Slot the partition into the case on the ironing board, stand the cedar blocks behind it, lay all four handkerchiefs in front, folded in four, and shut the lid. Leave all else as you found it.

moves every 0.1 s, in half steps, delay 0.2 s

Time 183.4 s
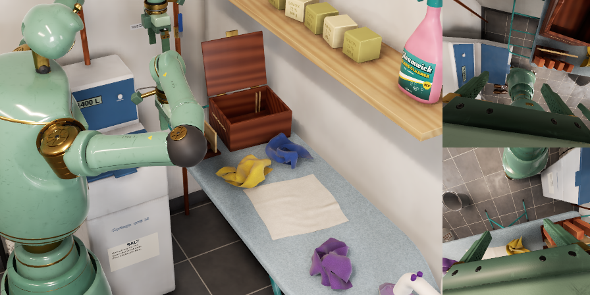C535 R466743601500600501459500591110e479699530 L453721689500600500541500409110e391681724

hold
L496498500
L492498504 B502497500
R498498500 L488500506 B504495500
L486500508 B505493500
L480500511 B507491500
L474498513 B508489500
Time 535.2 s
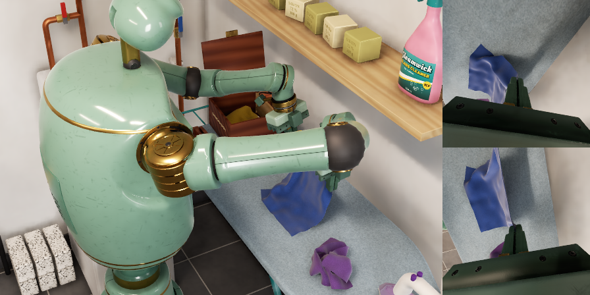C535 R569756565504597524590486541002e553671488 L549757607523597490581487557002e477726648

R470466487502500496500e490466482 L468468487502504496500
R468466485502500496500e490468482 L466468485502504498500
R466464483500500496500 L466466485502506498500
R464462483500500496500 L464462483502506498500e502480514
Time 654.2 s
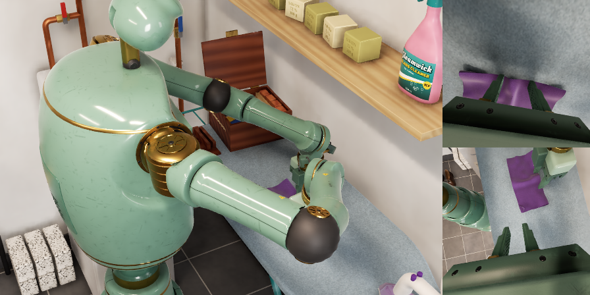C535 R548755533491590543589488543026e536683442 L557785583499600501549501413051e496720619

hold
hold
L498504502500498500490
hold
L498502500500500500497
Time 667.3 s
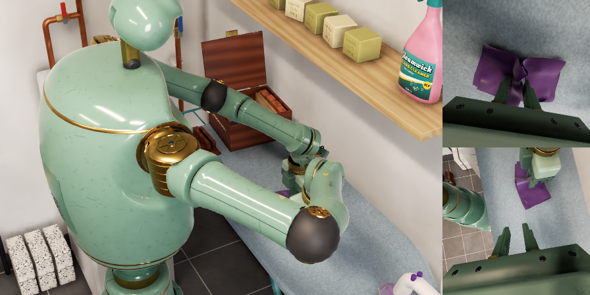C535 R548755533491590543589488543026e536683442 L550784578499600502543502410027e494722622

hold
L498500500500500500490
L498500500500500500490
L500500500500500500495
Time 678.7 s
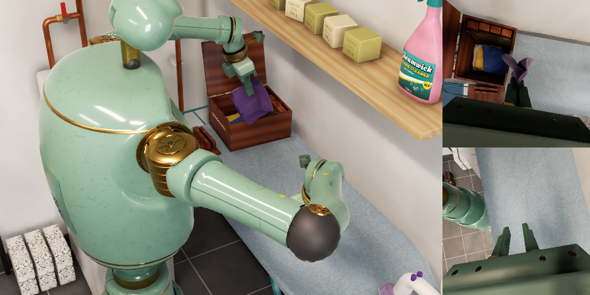C535 R548755533491590543589488543026e536682443 L519733646528595512537501407003e447697679

L480510561508498506500
L482510557508498504500
L483508552506498504500
L483510548506496504500
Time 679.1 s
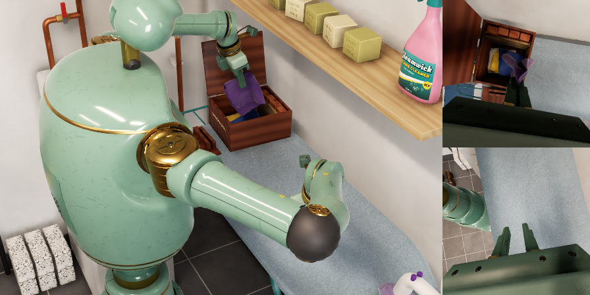C535 R548755533491590543589488543026e536682443 L514735659525596516538506408003e438697681

L485512546506496504500
L489516542508498506500
L491518540508498506500
L491518536508498506500
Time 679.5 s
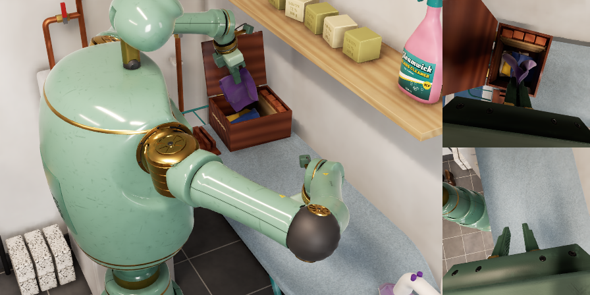C535 R548755533491590543589488543026e536682443 L511737670522595521540510409003e432696682

L491516534508498506500
L495508522
hold
hold
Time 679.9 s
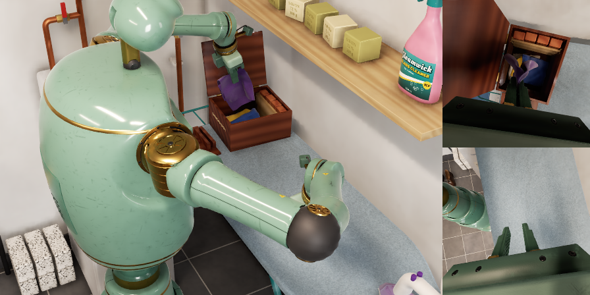C535 R548755533491590543589488543026e536682443 L509741677517595526540517410003e430697681

L500500498
hold
hold
hold
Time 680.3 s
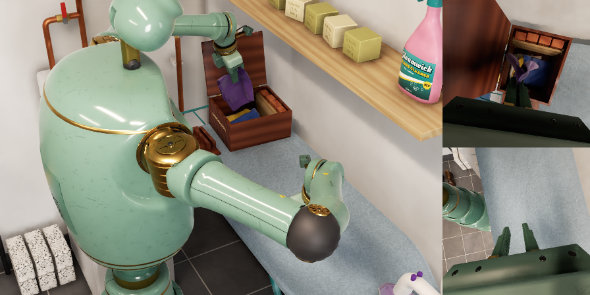C535 R548755533491590543589488543026e536682443 L509741677517595526541518410003e430697681

hold
hold
hold
hold
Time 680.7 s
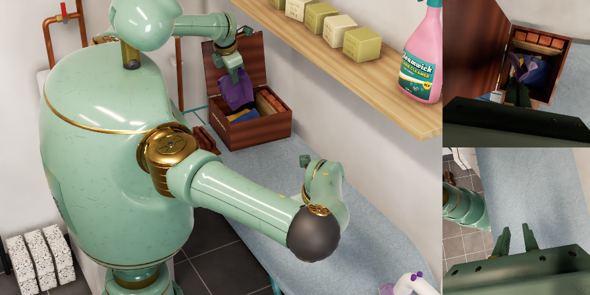C535 R548755533491590543589488543026e536682443 L509741677517595526541518410003e430697681

hold
hold
L498506504502498502500
L500512508502498504500
L500516512502498504500
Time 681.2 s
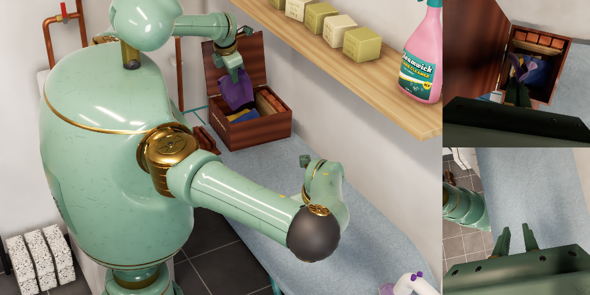C535 R548755533491590543589488543026e536682443 L509741677517595526541517410003e430697681

L500516512504498504500
L500518512504498504500
L500518512504500506500
L500520514504500506500
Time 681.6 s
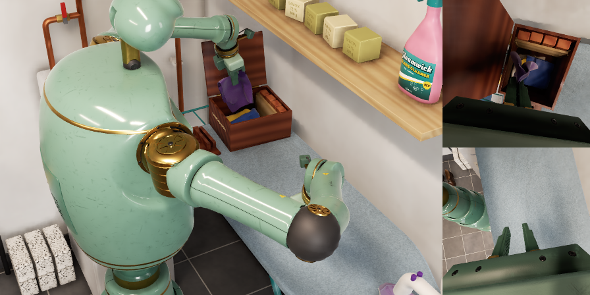C535 R548755533491590543589488543026e536682443 L510744680514595528541520411003e432698681

L502522512502498506500
L506524510502498506500
L508526506500500508500
L510524498498500508500
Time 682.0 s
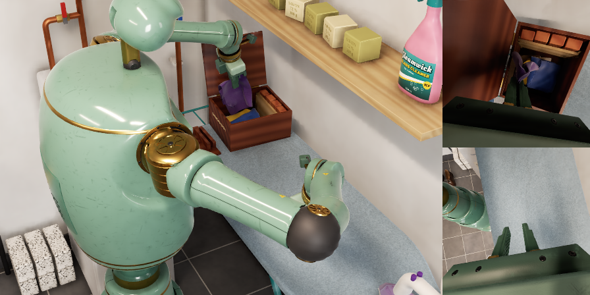C535 R548755533491590543589488543026e536682443 L510749682509595531541524412003e434700681

L514522490498500508500
L515518480498500506500
L517514474498500506500
L517512470498500506500
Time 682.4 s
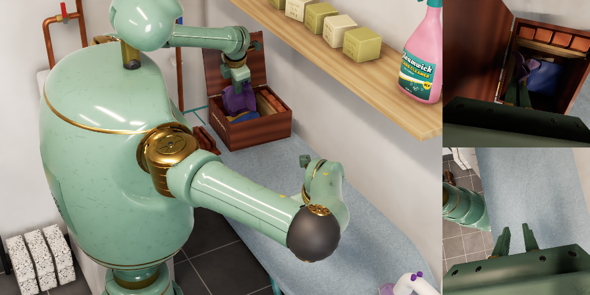C535 R548755533491590543589488543026e536682443 L512754682504595530540526412003e439703679

L517512468498500506500
L515512468496500506500
L513512470496500506500
L511514470496500506500
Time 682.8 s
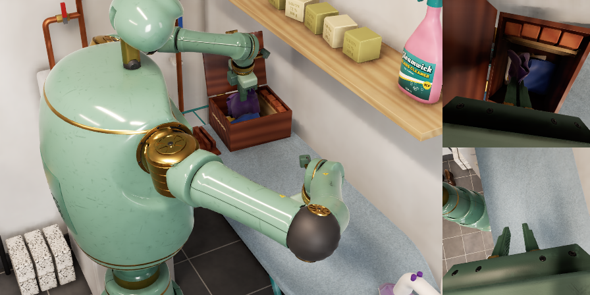C535 R548755533491590543589488543026e536682443 L516757676499596528538527412003e446705678

L511516470496500506500
L511516472496500504500
L509518474496500504500
L505520480494500504500
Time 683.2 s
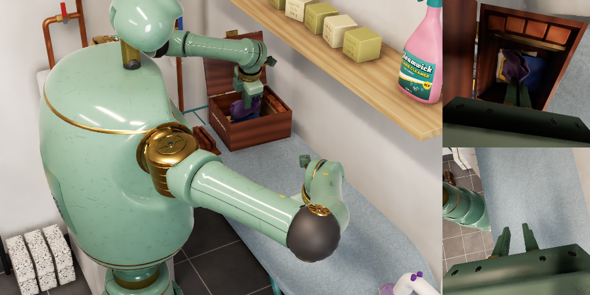C535 R548755533491590543589488543026e536682443 L519760670495597526537526411003e452707675

L502522484
L502522488496500500500
L500522490496500500500
L500518496
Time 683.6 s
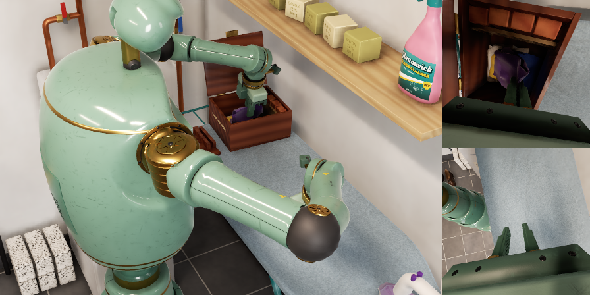C535 R548755533491590543589488543026e536682443 L520765665492597523537524410003e455709673

L498518502498500500500
L496518504
L496516504498500498500
L498510502
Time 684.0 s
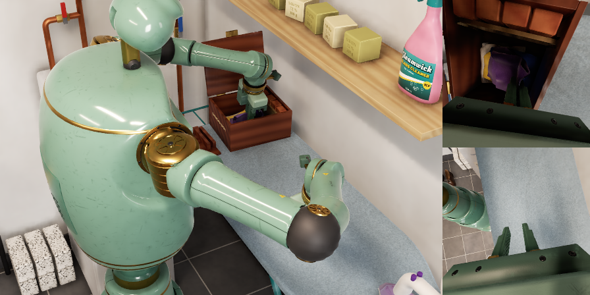C535 R548755533491590543589488543026e536682443 L521769664492598520537522410003e455711672

hold
hold
hold
L498498500
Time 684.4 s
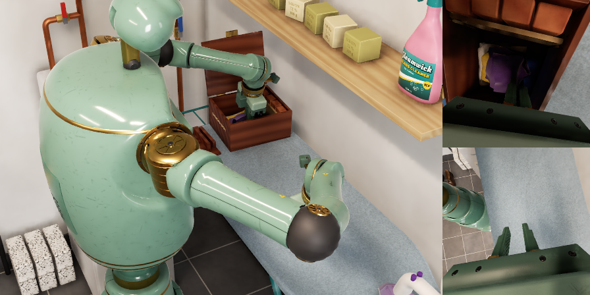C535 R548755533491590543589488543026e536682443 L520772665493598520537521409003e454712672

L498500500
L498506500498500502500
L498508498498502502508
hold
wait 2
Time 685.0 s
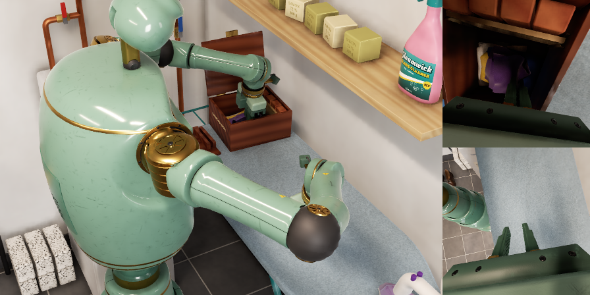C535 R548755533491590543589488543026e536682443 L520773665492598519536520409003e454713672

hold
hold
L498500500500500500511
hold
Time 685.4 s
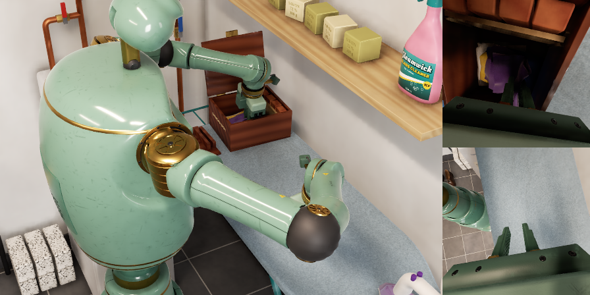C535 R548755533491590543589488543026e536682443 L520773665492598519536520409011e454713672

hold
L500498500
L500494498498500498500
L502486496
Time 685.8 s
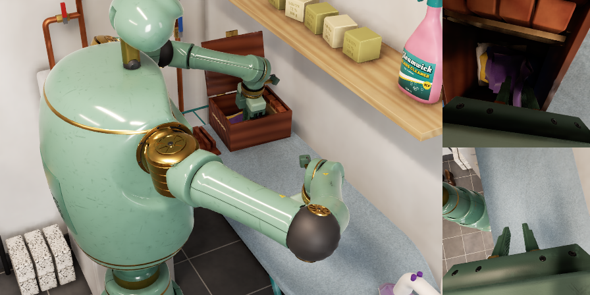C535 R548755533491590543589488543026e536682443 L520773665492598519536520409022e454713672

L502480494496500496500
L502476492496500494500
L500472490494500494500
L500466490494500494500
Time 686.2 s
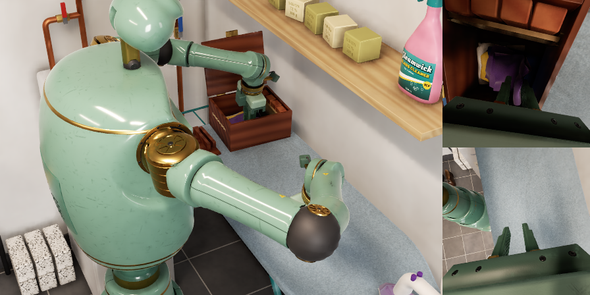C535 R548755533491590543589488543026e536682443 L520770664494598516536517408022e453712673

L500464492494500494500
L500464494494500492500
L498466500496500490500
L494468502496500492500
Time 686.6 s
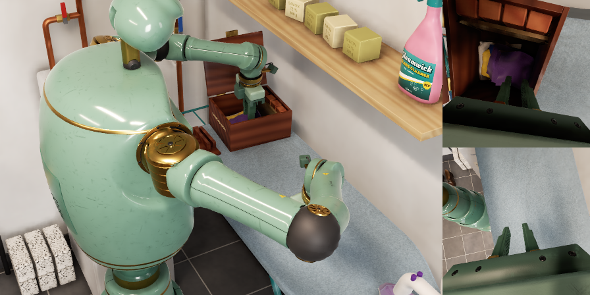C535 R548755533491590543589488543026e536682443 L520763662499599512537512408022e451709675

L494474502496500492500
L496478504498500492500
L498484504
L498492502
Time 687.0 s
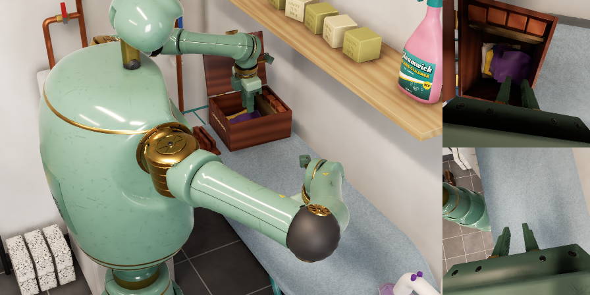C535 R548755533491590543589488543026e536682443 L520757662506599509538507408022e447706677

hold
hold
L496508500498500500494
L490520500496500502486
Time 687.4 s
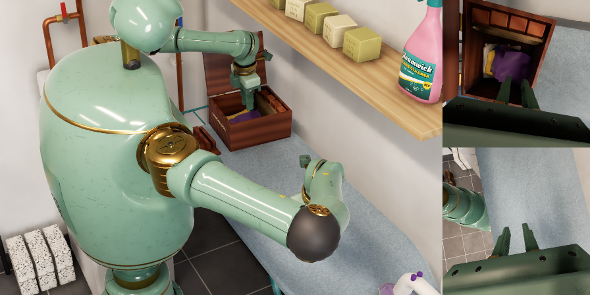C535 R548755533491590543589488543026e536682443 L519755663507599509538506408022e446705677

L486530500496500504500
L484534500496500506500
L482536502496502508500
L482536500494500506495
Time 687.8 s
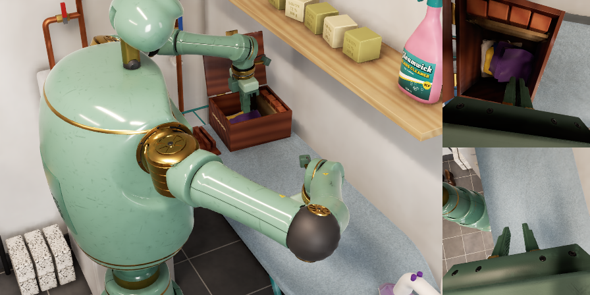C535 R548755533491590543589488543026e536682443 L517760663505600507537505407006e445707677

L486530500494500506500
L488524502e494516494
L492514500498500502500
hold
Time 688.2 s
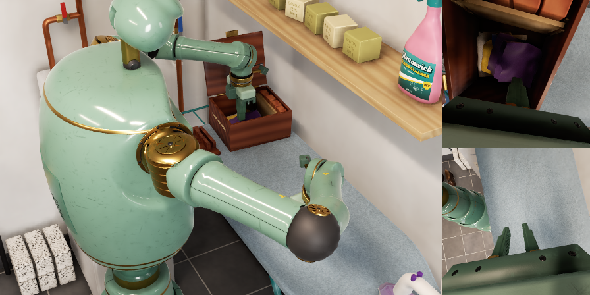C535 R548755533491590543589488543026e536682443 L514767663500600503537503407000e443709677

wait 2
L500500500
L500504500
L500506500
L500506500
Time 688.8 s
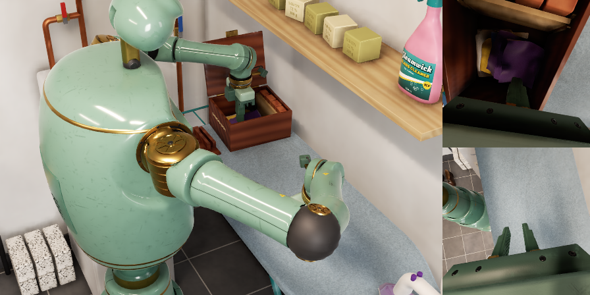C535 R548755533491590543589488543026e536682443 L513769663499600503537503407000e443711676

L500506500
L500508500
L500508500
L498506498
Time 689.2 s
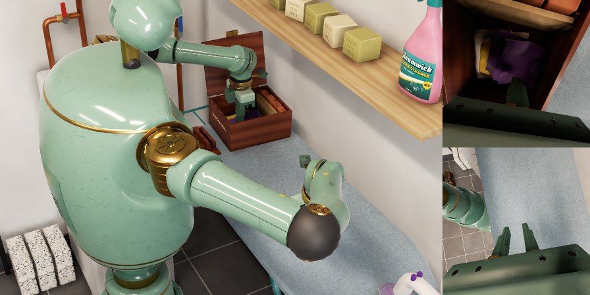C535 R548755533491590543589488543026e536682443 L514770663499600503537503407000e443712676

L498506498
L500508500
L500508500
L500506500498500500500
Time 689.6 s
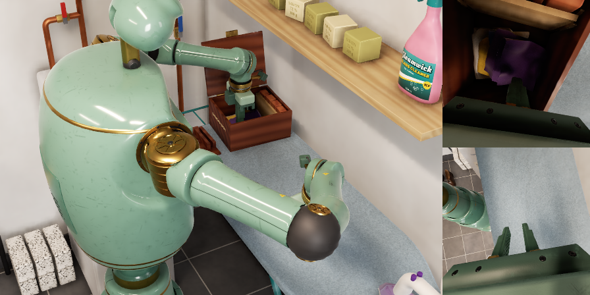C535 R548755533491590543589488543026e536682443 L513772663499600503537503407000e443712676

L498506500
L498508500
L498508500
L500506500
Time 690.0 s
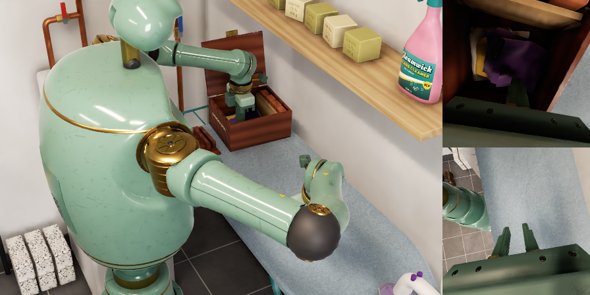C535 R548755533491590543589488543026e536682443 L513774663499600502537502407000e443713675

L500506500
L500506500
L500506500
hold
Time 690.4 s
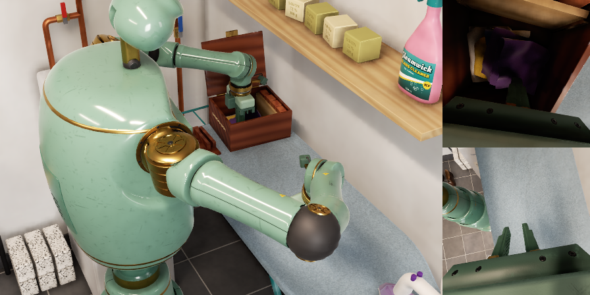C535 R548755533491590543589488543026e536682443 L513776663499600502537502407000e443714675

hold
hold
L498498504
L498500508
L498500510
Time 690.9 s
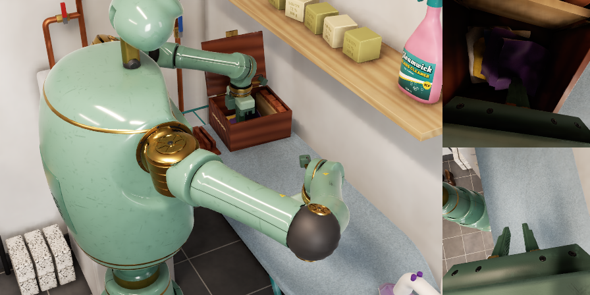C535 R548755533491590543589488543026e536682443 L514776663499600502537502407000e443714675

L496500510500500498500
L496500512
L498500514
L498500514
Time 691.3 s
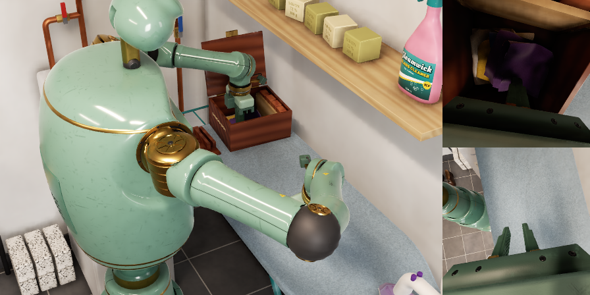C535 R548755533491590543589488543026e536682443 L513776665500600502537502407000e442714675

L498498512
L498498510
L498498512
L498500512
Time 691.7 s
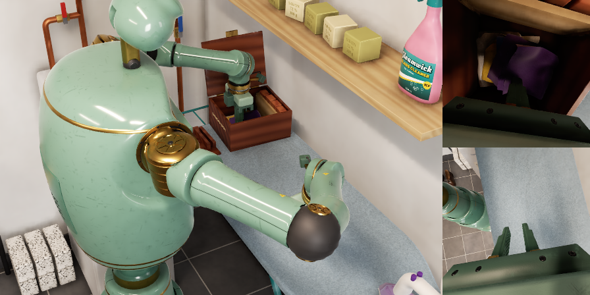C535 R548755533491590543589488543026e536682443 L513776668500600502537502407000e441714675

L498498510
L498492506
L500482504
L500476502502500500500
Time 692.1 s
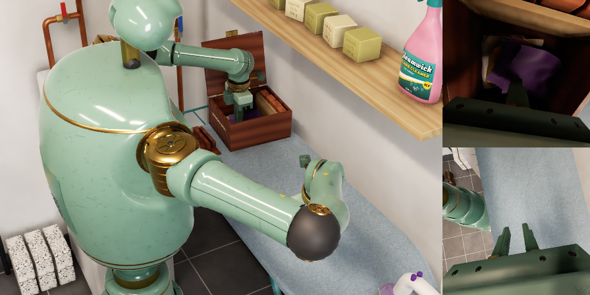C535 R548755533491590543589488543026e536682443 L513776670500600502537502407000e441713676

L500472498
L500468496502500502500
L502470494
L502474496
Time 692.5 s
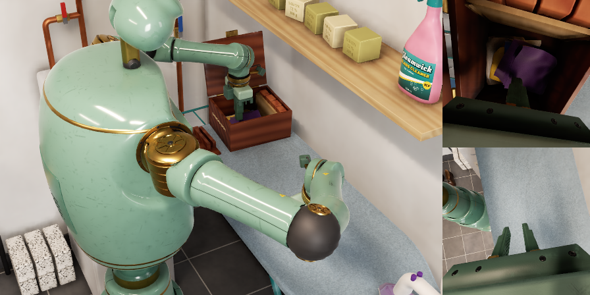C535 R548755533491590543589488543026e536682443 L513771671500600503537502407000e441711676

L502480496
L500488498
hold
L500498500
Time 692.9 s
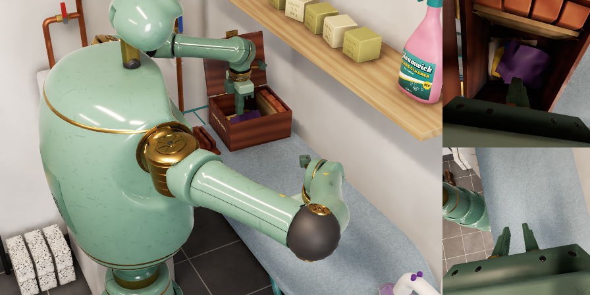C535 R548755533491590543589488543026e536682443 L513766670499600503537503407000e441709677

hold
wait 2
L494502508506500502500
L492504518510500504500
L491506526514500506500
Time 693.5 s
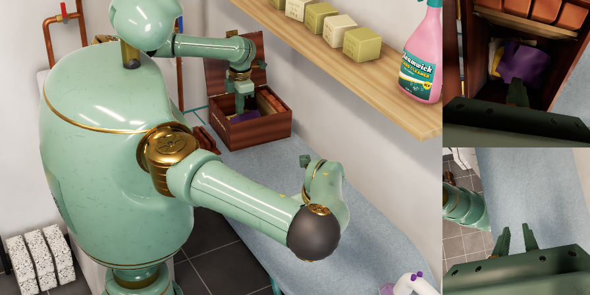C535 R548755533491590543589488543026e536682443 L513766670499600503537503407000e442709677

L489510530518500508500
L485514532520500509500
L487516532520500507500
L489518530520500507500
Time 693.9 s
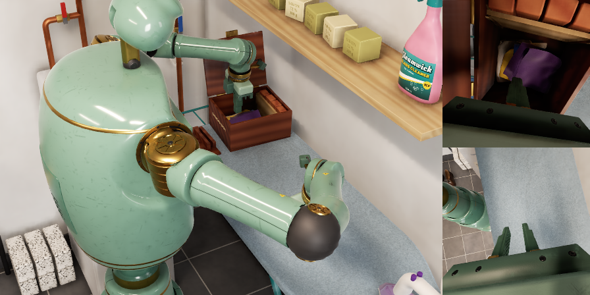C535 R548755533491590543589488543026e536682443 L511767675495599513537514408000e442709677

L491520524518500508500
L491520520514500506500
L492516516512500504500
hold
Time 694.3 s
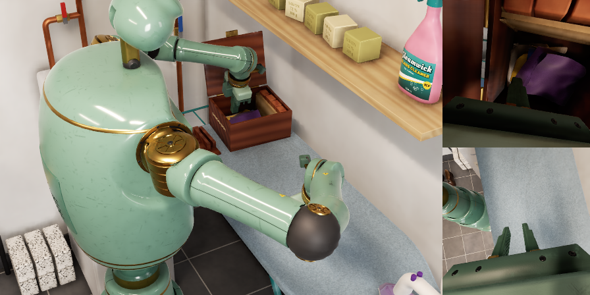C535 R548755533491590543589488543026e536682443 L509771681489596527535529411000e443710676

hold
hold
L500500500
L498502500
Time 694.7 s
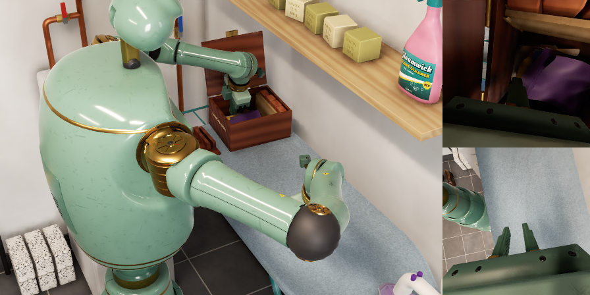C535 R548755533491590543589488543026e536682443 L508773683487594532535534413000e444711676

L498506500
L500506500
L500506498
L500506498
L498506500
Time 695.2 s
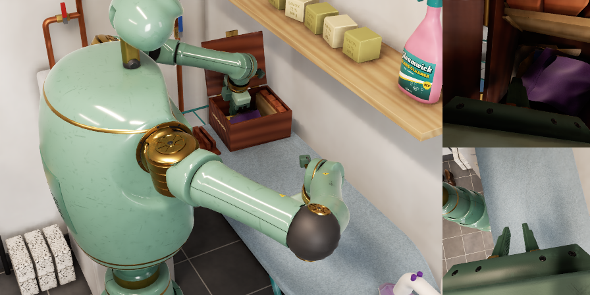C535 R548755533491590543589488543026e536682443 L508774683487594532535534413000e444712676

L498506500
L500506500
L500506500
L500506500
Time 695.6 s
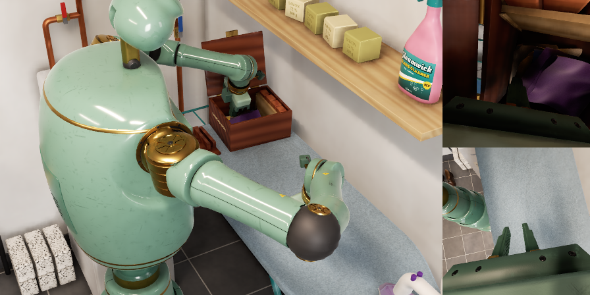C535 R548755533491590543589488543026e536682443 L508776683487594532535534413000e444712675

L498506500
L498506500
L500506500
L500506500
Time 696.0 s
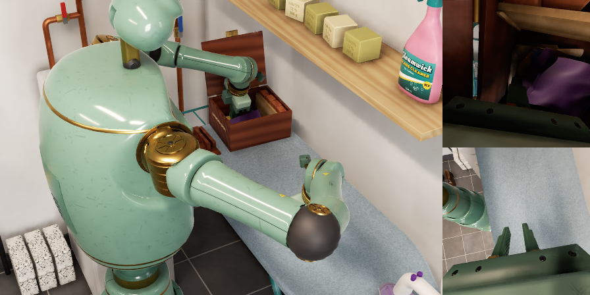C535 R548755533491590543589488543026e536682443 L508777683487594532535534413000e444713675

L500506500
L500504498
L500502498
hold
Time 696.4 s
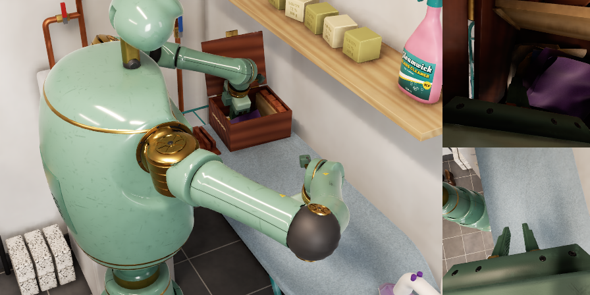C535 R548755533491590543589488543026e536682443 L508779684487594532535534413000e444714675

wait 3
L498500500
hold
hold
L500500496
L500500492
L500500490
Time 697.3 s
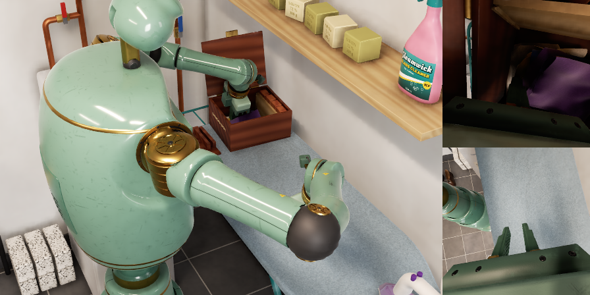C535 R548755533491590543589488543026e536682443 L508779683488594532535534413000e444714675

L500500492
L500502492
L500502492
L500500492
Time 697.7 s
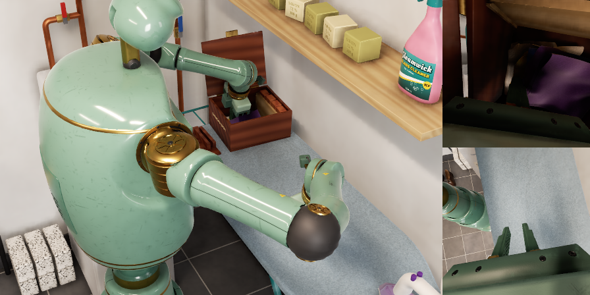C535 R548755533491590543589488543026e536682443 L508779682488594532535534413000e444714675

L500500490
L500500490
L500500492
hold
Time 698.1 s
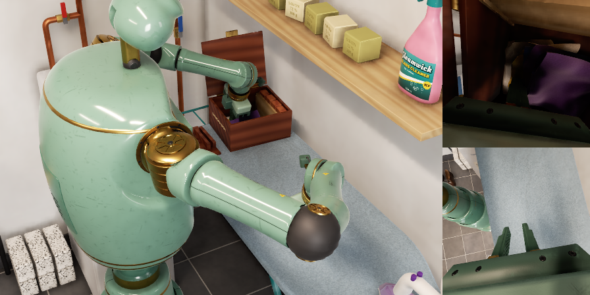C535 R548755533491590543589488543026e536682443 L508780680488594532535534413000e445714674

hold
hold
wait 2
L498488502
L498478502498498500500
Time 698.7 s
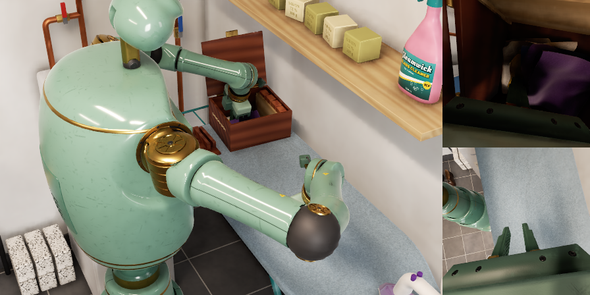C535 R548755533491590543589488543026e536682443 L508780679487594532535534413000e445715674

L498470502496498498500
L500468500494500498500
L502464498492500498500
L504460496490500496512
